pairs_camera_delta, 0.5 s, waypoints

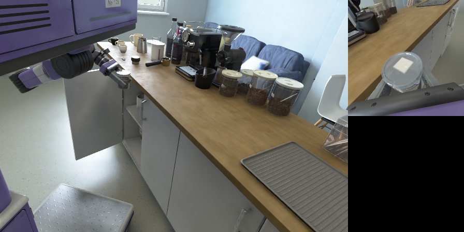R -266 -189 1202, 74 65 15, -24 48 -84, 67. Camera 1356, 12 -85 -51

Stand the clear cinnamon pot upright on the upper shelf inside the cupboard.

position x=-34 y=+98 z=+141 rotation rx=+1.7 ry=-12.8 rz=-7.3 grip=-5
